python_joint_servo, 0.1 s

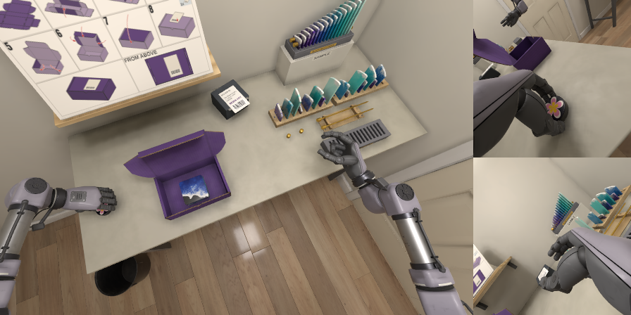R joints -10 39 102 131 -23 -2, 498 -274 1050, 38 93 0, 93 -38 0, 44, tips 15 17 124, 23 76 126, 5 76 125, -11 40 66, -27 38 59. L joints -6 50 83 88 -81 -95, 330 483 866, 0 0 -100, -12 99 0, 49, tips 15 -13 125, 23 -78 126, 5 -77 125, -13 -76 121, -35 -79 109. Torso joints 574. Base. Head 0 69. Camera 216 0 1661, 36 0 -93, 0 -100 0
right.servo_j([-0.182, 0.679, 1.779, 2.279, -0.408, -0.041])
right.gripper.move(0.044)
right.move_thumb(0.015, 0.017, 0.124)
right.move_index(0.023, 0.076, 0.126)
right.move_middle(0.005, 0.076, 0.125)
right.move_ring(-0.011, 0.040, 0.066)
right.move_little(-0.027, 0.038, 0.059)
left.servo_j([-0.104, 0.874, 1.446, 1.543, -1.410, -1.662])
left.gripper.move(0.049)
left.move_thumb(0.015, -0.013, 0.125)
left.move_index(0.023, -0.078, 0.126)
left.move_middle(0.005, -0.077, 0.125)
left.move_ring(-0.013, -0.076, 0.121)
left.move_little(-0.035, -0.079, 0.109)
torso.move(0.574)
base.move(0.000, 0.000, 0.000)
head.move(-0.001, 1.201)

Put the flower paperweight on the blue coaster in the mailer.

right.move_index(0.023, 0.077, 0.126)
right.move_middle(0.005, 0.077, 0.126)
left.gripper.move(0.033)
left.move_thumb(0.015, -0.012, 0.125)
left.move_index(0.022, -0.073, 0.126)
left.move_middle(0.005, -0.076, 0.125)
left.move_ring(-0.013, -0.071, 0.121)
left.move_little(-0.034, -0.073, 0.109)
